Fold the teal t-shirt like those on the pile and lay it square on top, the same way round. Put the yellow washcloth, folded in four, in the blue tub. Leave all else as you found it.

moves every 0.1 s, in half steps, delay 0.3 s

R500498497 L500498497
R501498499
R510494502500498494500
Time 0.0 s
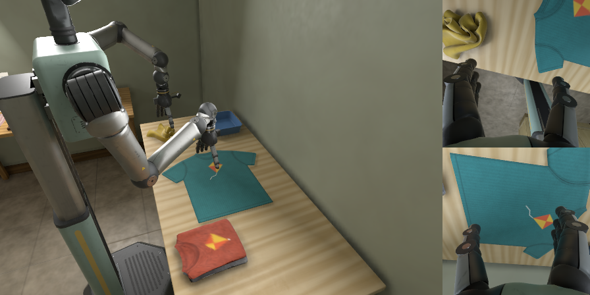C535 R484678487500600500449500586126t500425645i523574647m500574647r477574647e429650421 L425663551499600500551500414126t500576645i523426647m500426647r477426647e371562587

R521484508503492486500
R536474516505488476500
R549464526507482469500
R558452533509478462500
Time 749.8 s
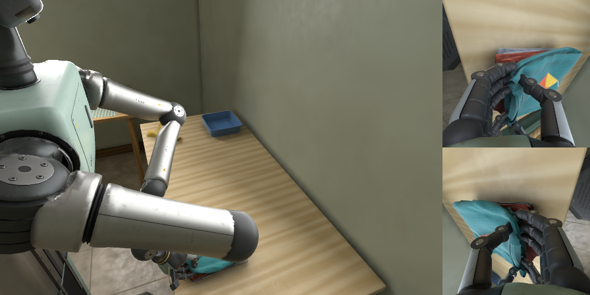C535 R472706368544587523417549473010t500486644i523513646m500514647r477513646e504604327 L461706402549586511580450533009t500513644i523489646m500486647r477488646e454607457

R489496497497500511500t500499500i500502500m500501500r500501500e509490478 L490498495497500511500t500502500i500499500m500499500r500499500e499490514
R489498497495498510500t500498500i500502500m500501500r500502500e507496478 L490498495495500510500t500501500i500498500m500498500r500498500
R489498497495498510500t500499500m500501500e505498476 L487498495495500510500t500499500m500499500
R486496497497500508500e505500479 L487498495497500508500
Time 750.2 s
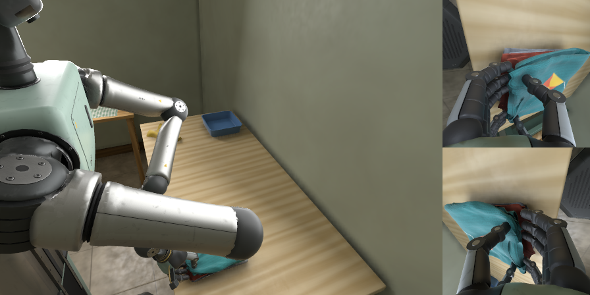C535 R470706367537591520413542472019t500481645i523517647m500518647r477518647e506602324 L459706401542591509584458534021t500521645i523482647m500482647r477482647e454604458

R487496495497500508500t500499500i500501500m500501500e504502475 L487496495497502508500m500499500
R489498497497498508500m500501500e501502475 L487496495495502510500
R487498495497498508500e501502477 L489498497497500508500
R490498498498500507500e501500486 L493498495498500507500
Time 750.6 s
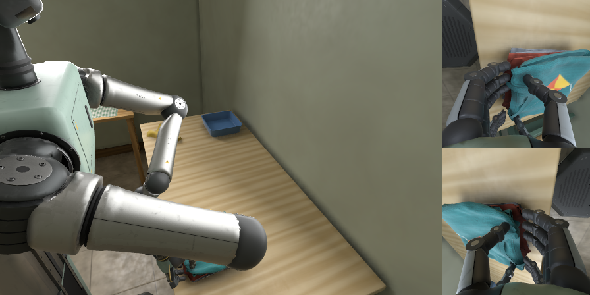C535 R468706366530594518411535470021t500480645i523519647m500518647r477519647e506603319 L457706400535593506587465535022t500521645i523481647m500481647r477481647e454603460

L496498498500500503500
hold
hold
Lt500501500
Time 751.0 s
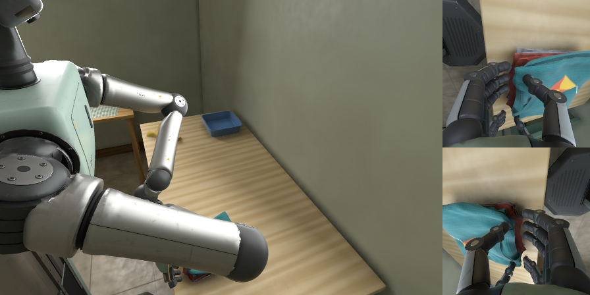C535 R466706366525595516409529469022t500479645i523519647m500519647r477519647e506603316 L455706399530595504589471535022t500521645i523481647m500481647r477481647e454602461

hold
R493498498 L493500495499500501500
R483498494498500504500 L483500491498500504500
R476498492497500506500 L476498489498500507500
R476498492497500508500 L476498489497502508500
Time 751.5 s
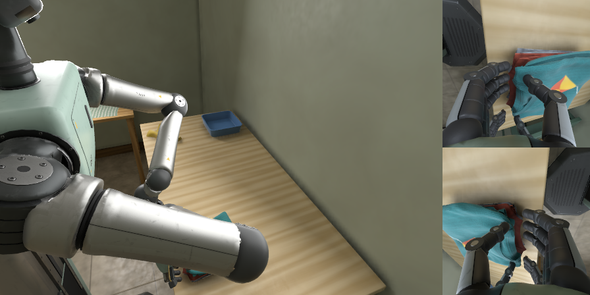C535 R466706366525595516409529469023t500479645i523519647m500519647r477519647e506603316 L455706399530595504589471535023t500521645i523481647m500481647r477481647e454602461

R478498493497498508500 L481498491497502508500
R483498494498498507500 L483498494497500508500
R487498495498498507500 L486498497497500508500
R493498495495500507500 L490498498497500508500t500499500
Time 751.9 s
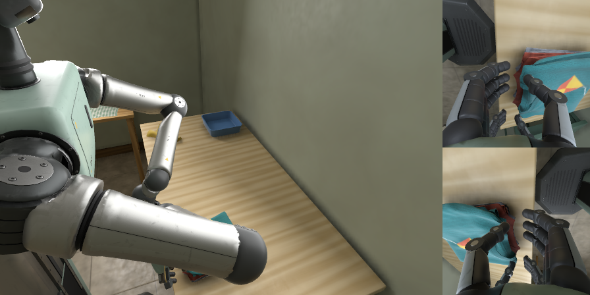C535 R461706364519597514408523468023t500479645i523519647m500519647r477519647e506604315 L450706397524597502591477535023t500522645i523481647m500481647r477481647e454603461

R496492498495500507500t500498500i500502500m500502500r500503500 L491492502497500506500t500501500i500498500m500498500r500498500
R500480497497500506500 L493480507498502504500t500502499
R503466497498500504500t500497500i500503500m500503500r500503500 L494466508498502504500t500503499i500497500m500497500r500497500
R506456495498500504500t500497500i500503500m500503500r500503500 L495456510498500504500t500503500i500496500m500497500r500497500
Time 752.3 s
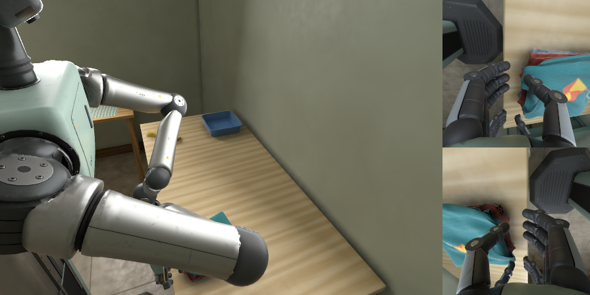C535 R460705363514598512407518467023t500479645i523520647m500520647r477520647e506603315 L448705397519598500592483535024t500522645i523481647m500480647r477481647e453602463

R509454495 L498454510498500504500i500497500
R511454498t500496500i500503500m500503500r500503500 L502456509t500503500i500497500m500497500r500496500
R516458499t500497500e517460498 L510458510t500503500i500497500m500497500
R521458502t500496500i500504500m500504500r500503500 L515458513t500504500i500497500m500496500r500496500
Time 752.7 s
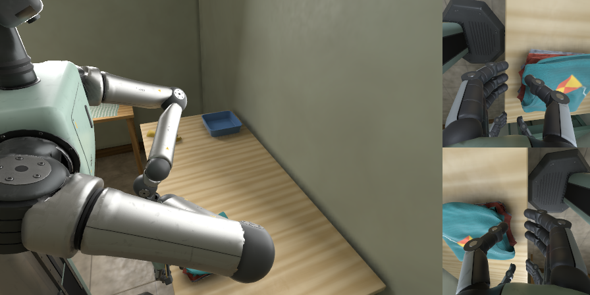C535 R461697362511599511407515467029t500476645i523523647m500523647r477523647e509598313 L447697399516599498593486535030t500525645i523477647m500477647r477477647e454596467

R527460505500500500500t500498500i500502500m500502500 L523458516t500502500m500498500r500498500
R531460507t500497500i500504500m500504500r500504500 L528460518t500503500i500497500m500497500r500497500e501454521
R537458507i500502500m500502500r500502500 L533460521
R541458509t500496500i500504500m500504500r500504500 L536458524t500504500i500496500m500496500r500497500
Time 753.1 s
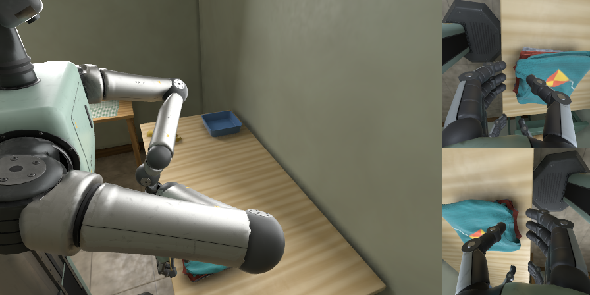C535 R466688363511599511407514467036t500472645i523526647m500526647r477526647e512589312 L451688402516599498593486535036t500528645i523474647m500473647r477473647e454588470

R532468508 L529468520
R515484505r500502500 L514484509m500498500
hold
hold
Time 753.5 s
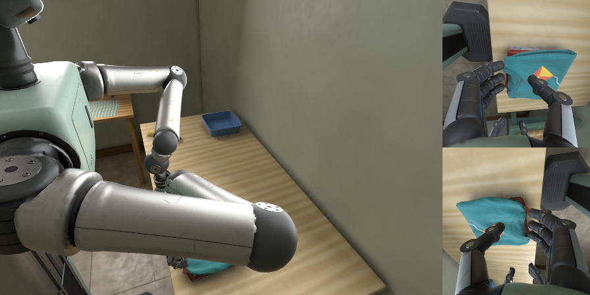C535 R474680365511599511407514467043t500469645i523530647m500530647r477530647e514581308 L458680407515599498593486535043t500531645i523470647m500470647r477471647e453579475

hold
B500501500
B500505500
B500510500
B499516500
